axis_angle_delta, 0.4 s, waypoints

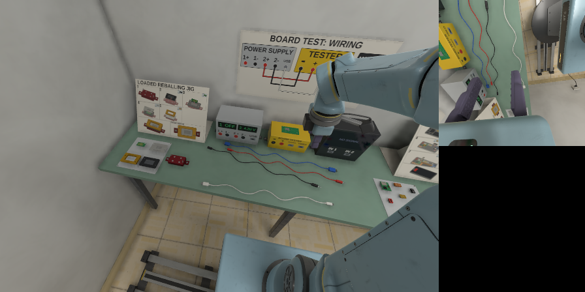R 399 -3 373, 0 -15 -99, -100 0 0, 50. Base. Camera 16 200 748, 64 13 -76, 20 -98 0

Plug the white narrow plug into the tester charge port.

position: 0.0 -5.0 -8.6; rotation: -1.00 0.02 0.04 9.4; gripper: 3.8
base: 0.0 0.0 0.0
